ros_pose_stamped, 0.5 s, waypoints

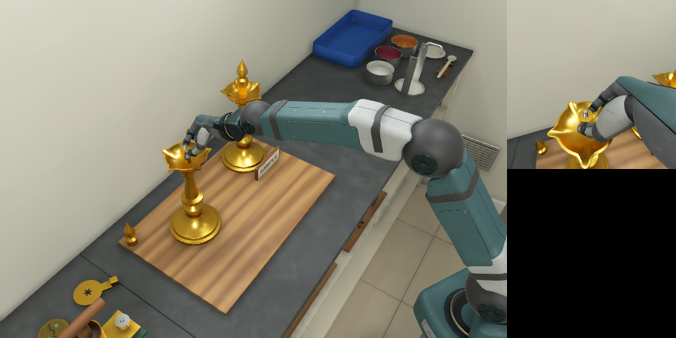R 466 -608 300, 63 -10 -77, -16 -99 -1, 9, tips 16 30 124, 15 63 126, 7 45 62. Base. Camera 685 193 1045, -32 -63 -71, -89 45 0
pose: {position: {x: 0.4656, y: -0.6076, z: 0.2998}, orientation: {x: 0.938, y: -0.079, z: 0.338, w: 0.026}}
gripper: {position: 0.0095}
thumb: {thumb_x: 0.0156, thumb_y: 0.0295, thumb_z: 0.1243}
index: {index_x: 0.0155, index_y: 0.0628, index_z: 0.1256}
middle: {middle_x: 0.0068, middle_y: 0.0452, middle_z: 0.0625}
base: {forward: 0.0000, left: 0.0000, turn_left: 0.000}

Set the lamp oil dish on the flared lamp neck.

pose: {position: {x: 0.4651, y: -0.6072, z: 0.2918}, orientation: {x: 0.937, y: -0.077, z: 0.339, w: 0.025}}
gripper: {position: 0.0000}
thumb: {thumb_x: 0.0194, thumb_y: 0.0525, thumb_z: 0.1164}
index: {index_x: 0.0193, index_y: 0.0395, index_z: 0.1166}
middle: {middle_x: 0.0068, middle_y: 0.0447, middle_z: 0.0628}
base: {forward: -0.0001, left: 0.0000, turn_left: 0.001}
